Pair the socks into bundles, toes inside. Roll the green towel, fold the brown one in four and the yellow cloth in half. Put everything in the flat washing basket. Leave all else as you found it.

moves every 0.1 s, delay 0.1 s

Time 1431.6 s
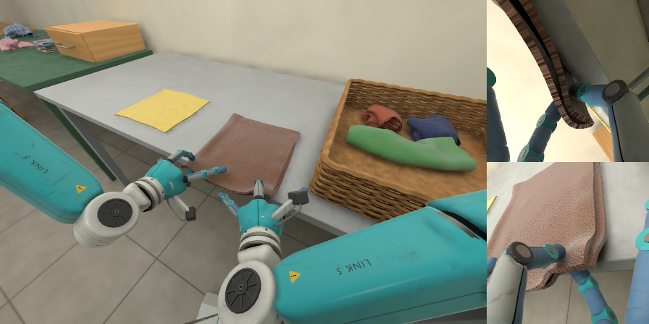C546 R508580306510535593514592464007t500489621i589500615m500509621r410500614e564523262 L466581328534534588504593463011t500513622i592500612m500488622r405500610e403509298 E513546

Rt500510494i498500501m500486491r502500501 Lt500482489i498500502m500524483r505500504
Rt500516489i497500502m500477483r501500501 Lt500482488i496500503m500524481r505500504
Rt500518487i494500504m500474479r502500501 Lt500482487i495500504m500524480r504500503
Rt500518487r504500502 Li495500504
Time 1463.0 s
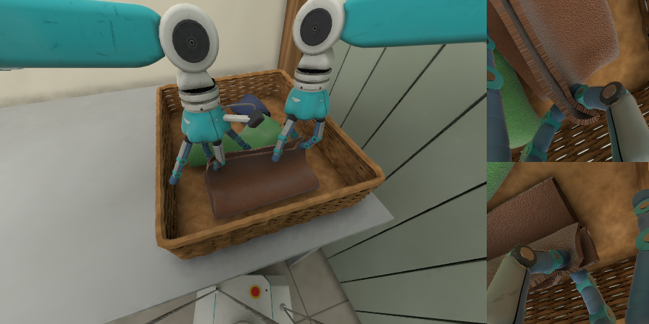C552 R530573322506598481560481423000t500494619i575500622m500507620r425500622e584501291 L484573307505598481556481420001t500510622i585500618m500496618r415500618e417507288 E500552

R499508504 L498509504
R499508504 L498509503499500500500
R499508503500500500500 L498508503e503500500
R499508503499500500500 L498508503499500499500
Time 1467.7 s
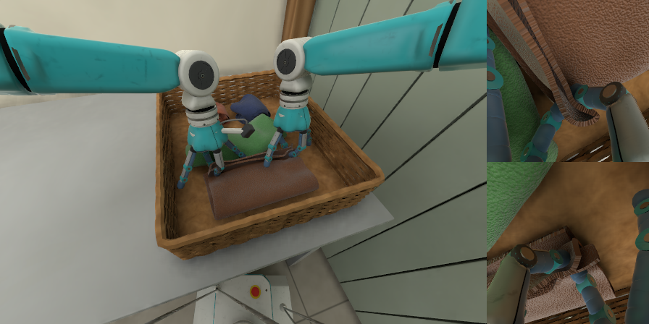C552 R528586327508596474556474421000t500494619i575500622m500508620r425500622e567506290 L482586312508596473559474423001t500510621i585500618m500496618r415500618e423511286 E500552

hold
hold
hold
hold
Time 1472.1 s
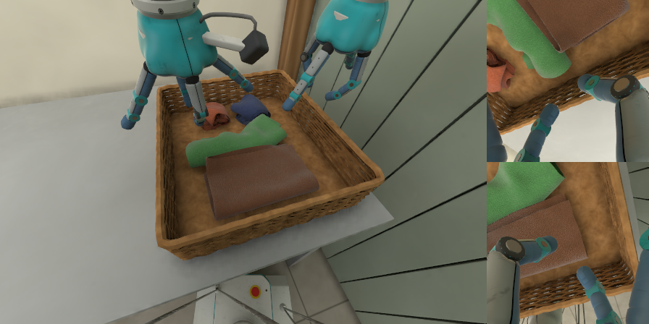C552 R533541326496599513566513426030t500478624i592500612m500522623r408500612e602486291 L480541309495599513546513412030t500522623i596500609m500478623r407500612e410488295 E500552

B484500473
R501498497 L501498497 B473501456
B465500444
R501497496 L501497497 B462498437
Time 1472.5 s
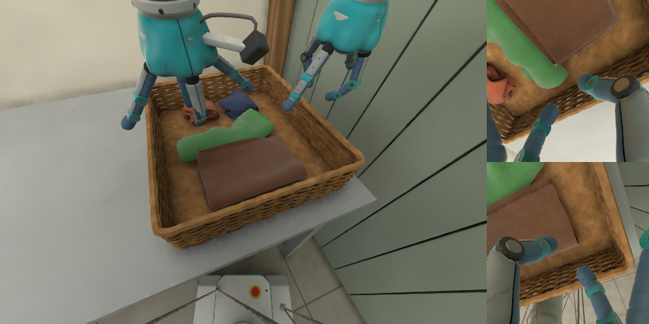C552 R533541326496599513566513426030t500478624i592500612m500522623r408500612e602486291 L480541309495599513546513412030t500522623i596500609m500478623r407500612e410488295 E500552

L500499500 B464497432
L501500502500501500500 B469496432
B477496441
L499499501500500500500 B487494456
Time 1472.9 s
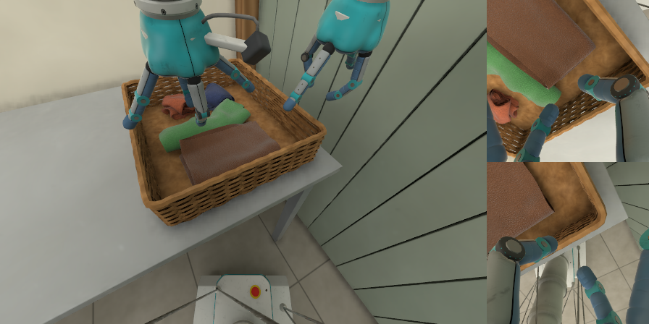C552 R533541326496599513566513426030t500478624i592500612m500522623r408500612e602486291 L480541309495599513545514412030t500522623i596500609m500478623r407500612e411488296 E500552

R499500501 B489493472
L499500502 B479493485
B466494485
B456496478
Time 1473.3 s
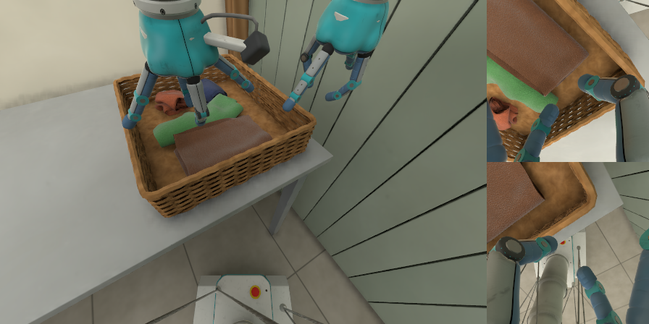C552 R533541325496599512566512426030t500478624i592500612m500522623r408500612e603486289 L480541308495599512546513412030t500522623i596500609m500478623r407500612e411488293 E500552

B453497476
B458498476
B468498476
B482498477
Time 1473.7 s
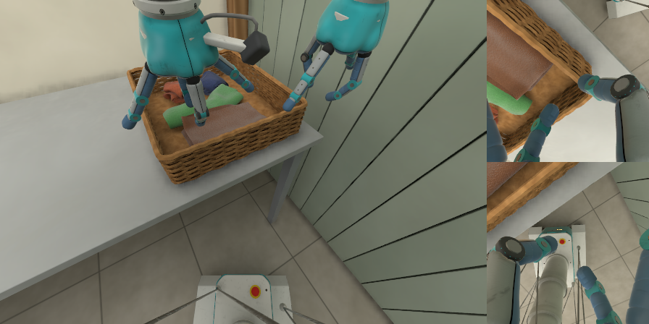C552 R533541326496599514566513426030t500478624i592500612m500522623r408500612e602487292 L480541309495599513546514412030t500522623i596500609m500478623r407500612e411488296 E500552

B495498482
R500499501 L500499500 B500498500
B501497520
R498498498 B501497537
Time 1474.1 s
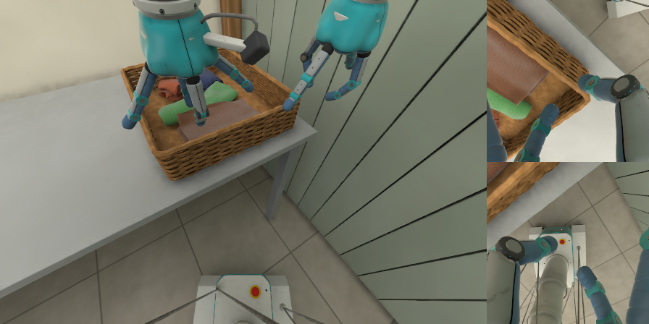C552 R533541326496599513566513426030t500478624i592500612m500522623r408500612e602486290 L480541309495599513546513412030t500522623i596500609m500478623r407500612e411488295 E500552

R499497497 B501498551
L500498498500499500500 B502500559
L499499501 B502502567
R499500501 B502503574
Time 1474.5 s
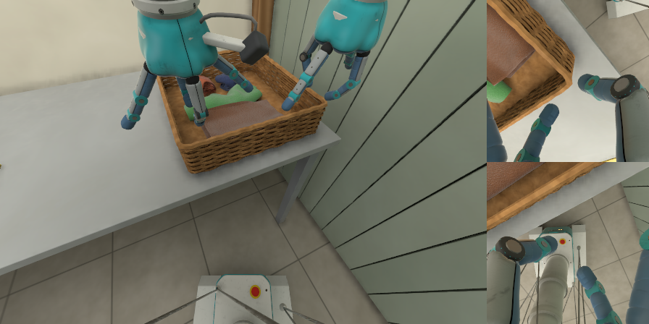C552 R533541326496599513566513426030t500478624i592500612m500522623r408500612e603486289 L480540309495599513547514413030t500522623i596500609m500478623r407500612e412488297 E500552

R499499499 L499499499 B501505576
B501508575
R500499500 B502511575
B502513574
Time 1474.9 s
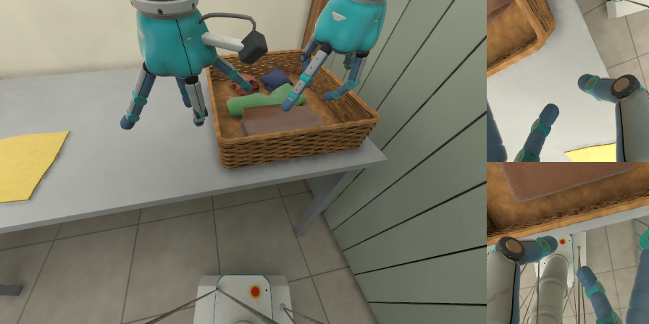C552 R532541326496599513566513426030t500478624i592500612m500522623r408500612e601487292 L480541309495599513547514413030t500522623i596500609m500478623r407500612e410488295 E500552

B501515569
B500518560
B500521551
B499523545
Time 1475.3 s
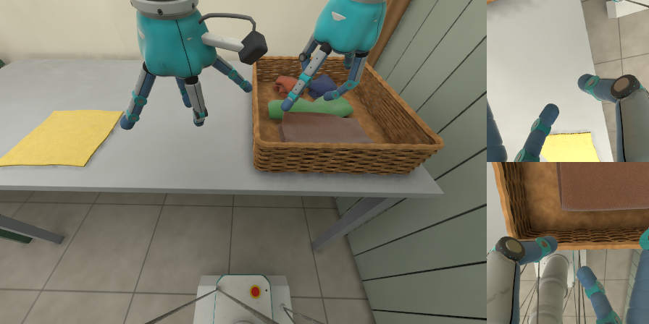C552 R532541326496599513566513426030t500478624i592500612m500522623r408500612e603487289 L480541309495599513547513412030t500522623i596500609m500478623r407500612e412488297 E500552

B499525537
B499526532
B499528521
hold
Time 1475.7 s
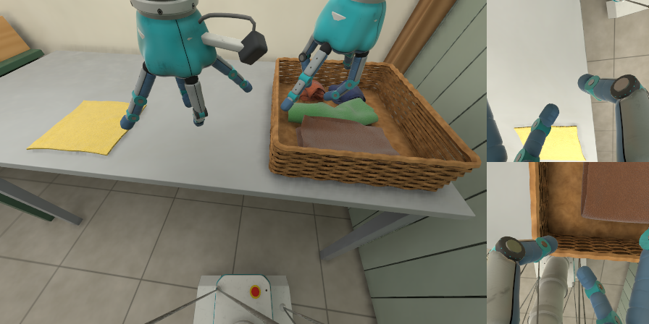C552 R532541326496599513566512426030t500478624i592500612m500522623r408500612e602486291 L480541309495599513547513413030t500522623i596500609m500478623r407500612e410488295 E500552

R501498498
hold
hold
hold
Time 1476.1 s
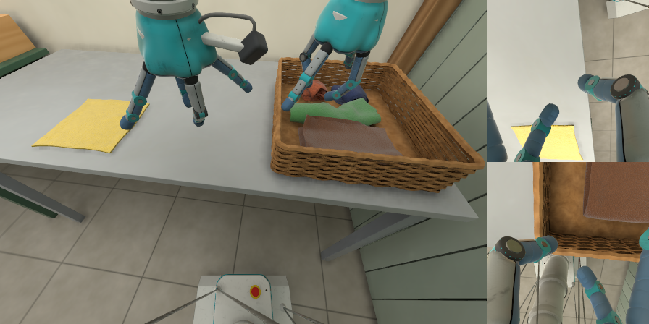C552 R532541326496599513566513426030t500478624i592500612m500522623r408500612e602486291 L480541309495599513547513413030t500522623i596500609m500478623r407500612e410488295 E500552

hold
hold
hold
hold
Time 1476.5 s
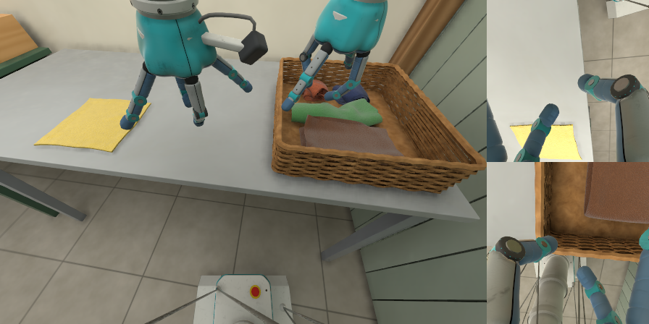C552 R532541326496599513566513426030t500478624i592500612m500522623r408500612e602486291 L480541309495599513547513412030t500522623i596500609m500478623r407500612e410488295 E500552

B500500500
E511494
E535482
R503499499500501500500 L503499500500501500500 E559470
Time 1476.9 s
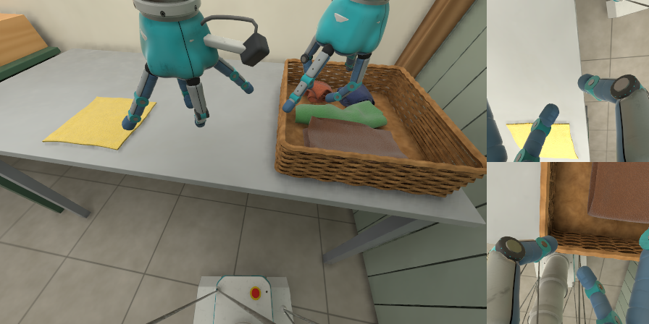C551 R534541325496599514565513425030t500478624i592500612m500522623r408500612e603487289 L481541309495599513545514412030t500522623i596500609m500478623r407500612e412489297 E501551

R505500500 E567466
E553474
R497497498 L498497497
R496498500 L497498499
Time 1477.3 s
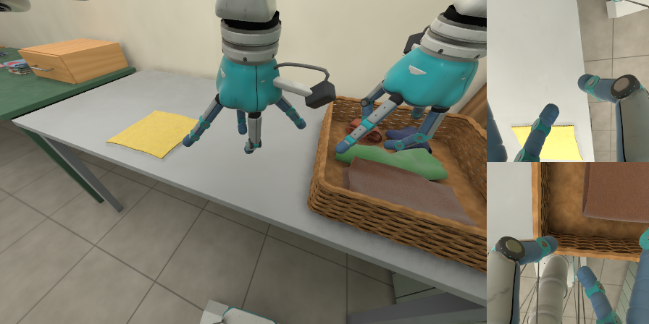C544 R557543311500599514543513411030t500478624i592500612m500522623r408500612e615489259 L502543310499599513520513403030t500522623i596500609m500478623r407500612e431491315 E516544

R498499502500499500500 L498499501500499500500
hold
hold
hold
